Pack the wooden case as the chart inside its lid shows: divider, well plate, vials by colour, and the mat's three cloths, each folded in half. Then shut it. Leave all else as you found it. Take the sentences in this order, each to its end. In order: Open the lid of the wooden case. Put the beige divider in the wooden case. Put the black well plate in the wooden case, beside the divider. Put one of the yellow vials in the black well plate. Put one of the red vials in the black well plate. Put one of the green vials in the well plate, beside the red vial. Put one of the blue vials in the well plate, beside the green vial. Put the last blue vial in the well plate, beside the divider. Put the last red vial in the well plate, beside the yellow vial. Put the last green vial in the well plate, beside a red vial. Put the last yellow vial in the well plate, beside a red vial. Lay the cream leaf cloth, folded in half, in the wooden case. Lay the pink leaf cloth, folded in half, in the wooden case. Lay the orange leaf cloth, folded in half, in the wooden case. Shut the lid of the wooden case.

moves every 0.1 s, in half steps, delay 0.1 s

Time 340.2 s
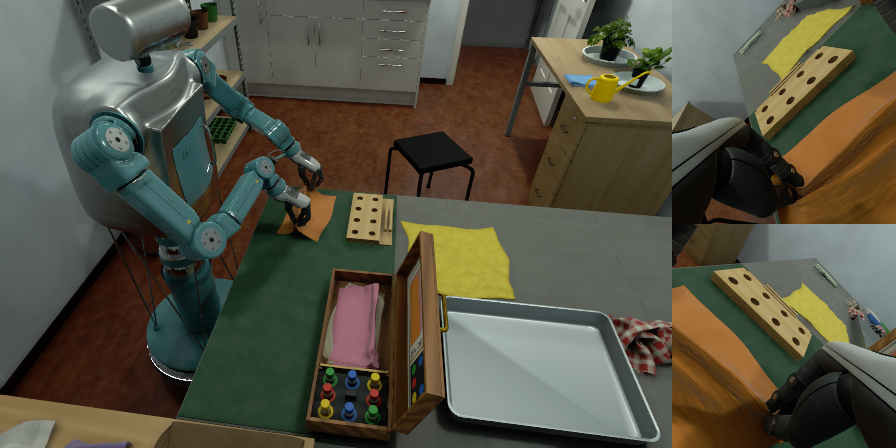C541 R477719508500600500599499487000t514534624i523546624m505549626e422682445 L482718555501600500401500512000t511457623i524451625m504444624e414675617

R502480498 L502480500
R502482498 L502480500
R504482500 L502482500
R504480500e512492499 L504482500
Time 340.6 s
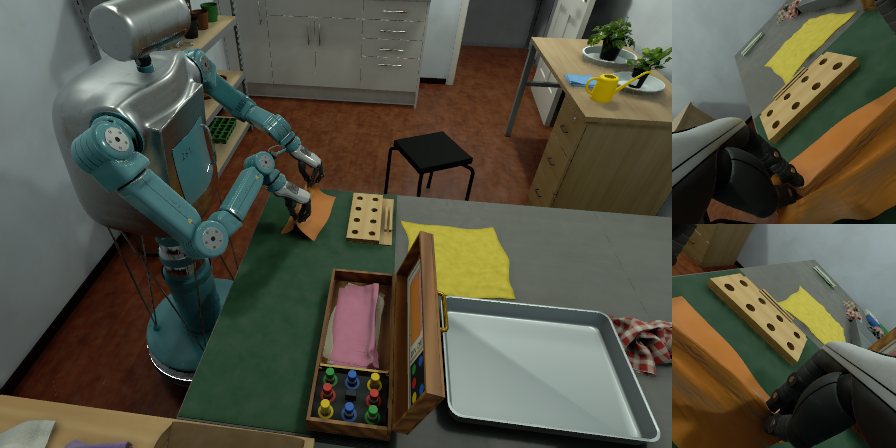C541 R477714508500600500599499488000t514534624i524547624m505548625e423681445 L483714555501600500401501512000t511457623i524451625m504444624e416674617

R504482500e512492497 L504482500
R502488498 L502486500
R500492498 L502492500
R500496500
